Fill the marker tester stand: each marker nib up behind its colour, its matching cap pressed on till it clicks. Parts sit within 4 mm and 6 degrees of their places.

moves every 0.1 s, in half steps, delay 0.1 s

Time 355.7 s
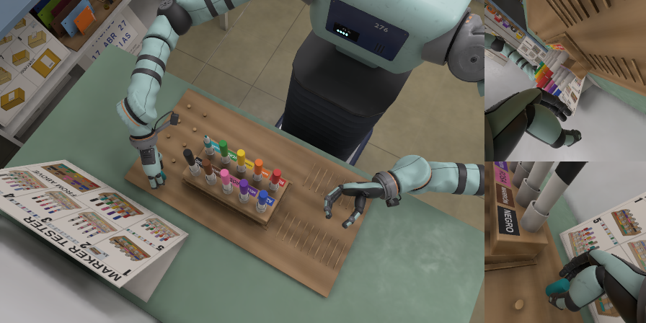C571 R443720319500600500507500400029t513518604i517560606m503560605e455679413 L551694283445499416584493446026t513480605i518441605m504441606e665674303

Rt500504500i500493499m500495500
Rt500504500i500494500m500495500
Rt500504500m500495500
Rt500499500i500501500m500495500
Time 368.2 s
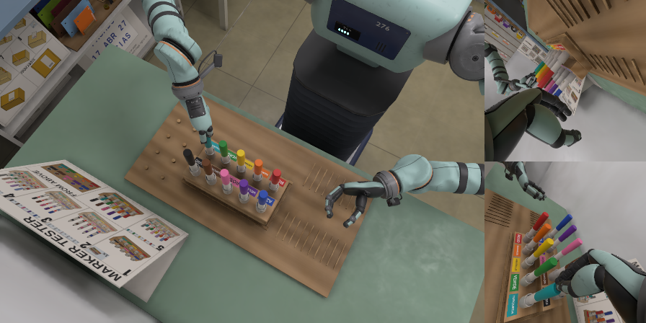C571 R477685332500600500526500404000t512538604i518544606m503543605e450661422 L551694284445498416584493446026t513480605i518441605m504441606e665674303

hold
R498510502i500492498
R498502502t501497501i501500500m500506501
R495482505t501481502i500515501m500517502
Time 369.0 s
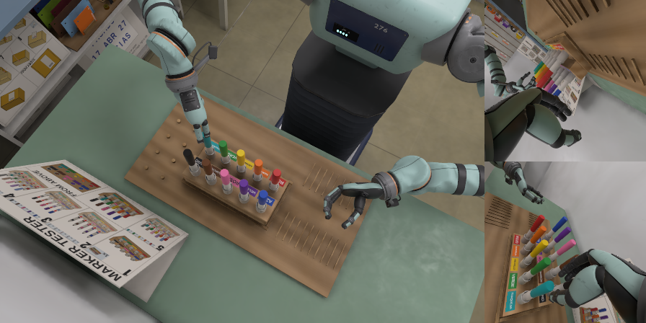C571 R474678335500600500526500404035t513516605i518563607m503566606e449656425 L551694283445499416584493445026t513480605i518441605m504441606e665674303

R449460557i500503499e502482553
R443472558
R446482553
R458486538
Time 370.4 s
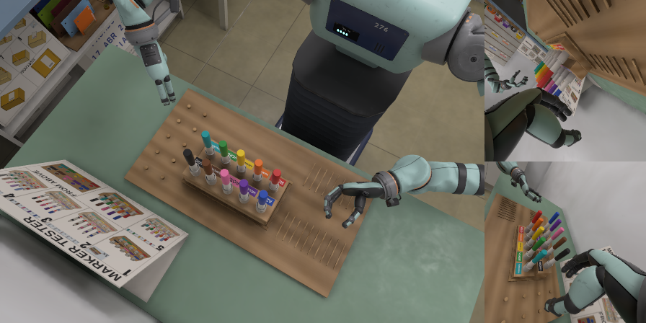C571 R456667352500600500526500404050t513508605i518571605m504570606e451648443 L551694283445498416584493445026t513480605i518441605m504441606e665674303

hold
R502498502
hold
hold
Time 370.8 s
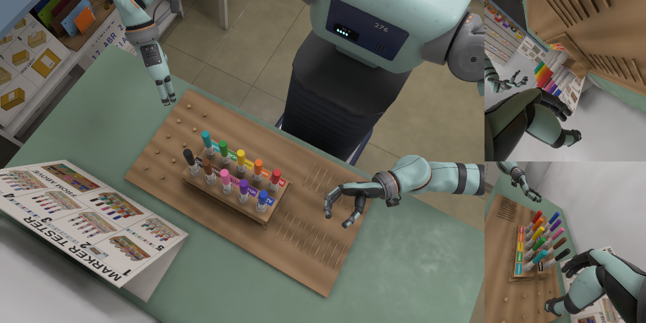C571 R457667352500600500526500404050t513508605i518571605m504570606e451648443 L551694283445499416584493446026t513480605i518441605m504441606e665674303

hold
hold
hold
hold
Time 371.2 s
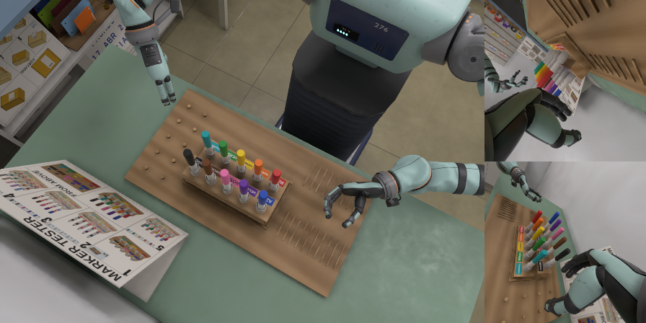C571 R457667352500600500526500404050t513508605i518571605m504570606e451648443 L551694283445499416584493446026t513480605i518441605m504441606e665674303

hold
hold
hold
hold
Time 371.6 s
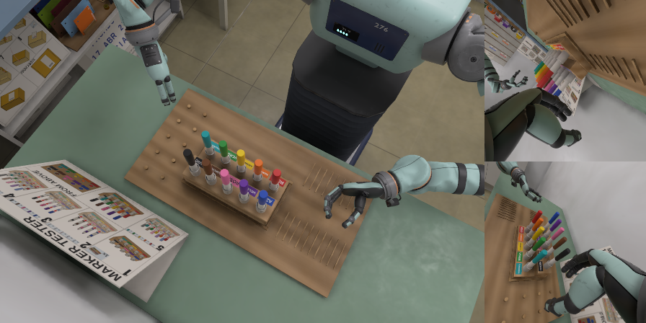C571 R457667352500600500526500404050t513508605i518571605m504570606e451648443 L551694283445499416584493446026t513480605i518441605m504441606e665674303

done
